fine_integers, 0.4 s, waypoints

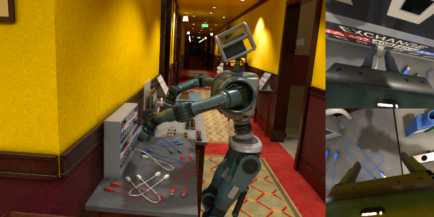R 458 -266 158, 34 0 -94, 1 -100 1, 110. L 579 145 86, 57 0 -82, 0 -100 0, 29. Base. Camera 287 1739 645, 8 -98 -20, -99 -9 4
45777,-26636,15780,30906,158,5347,11000,57937,14468,8580,29939,40,9421,2875,0,0,0

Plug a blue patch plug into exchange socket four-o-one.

45759,-26634,15783,30906,159,5349,11000,54049,13096,13580,29954,93,9440,2934,62,-34,1
